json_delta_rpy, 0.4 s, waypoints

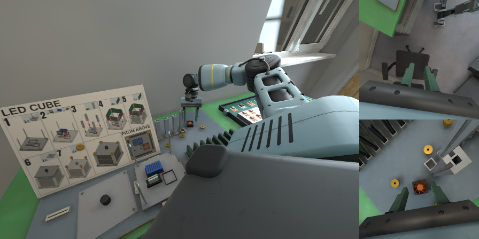R 433 -547 858, -19 29 -94, 84 54 -1, 56. L 346 381 1083, 0 0 -100, -97 25 0, 26. Base. Head -55 38. Camera 178 -71 1278, 45 -65 -62, -82 -57 0

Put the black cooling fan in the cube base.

{"right": {"position": {"x": -1.5, "y": 2.2, "z": -24.4}}, "left": {"position": {"x": 0.0, "y": -0.2, "z": -0.2}}, "base": {"forward": 0.0, "left": -0.1, "turn_left": 0.0}}
